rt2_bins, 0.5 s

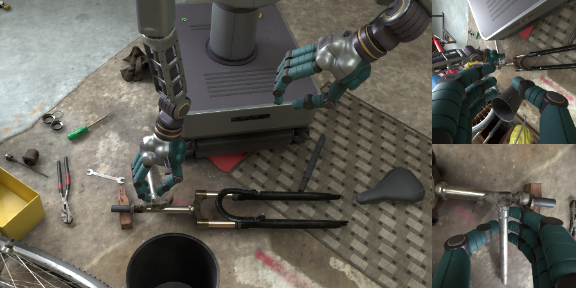R 446 -358 63, 20 -25 -95, -3 -97 25, 17, tips 0 -26 232, 37 20 234, 0 20 235, -37 20 235. L 522 25 530, -23 -52 -82, 33 75 -57, 35, tips 0 33 232, 37 -31 235, 0 -30 235, -37 -31 234. Camera 1372 -420 1402, -62 18 -76, 20 98 7

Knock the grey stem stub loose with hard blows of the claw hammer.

0 128 128 129 128 128 128 228 128 127 129 128 128 129 128 129 128 128 128 128 128 128 128 128 128 128 210 128 128 128 128 128 128 128 128 128 128 128 128
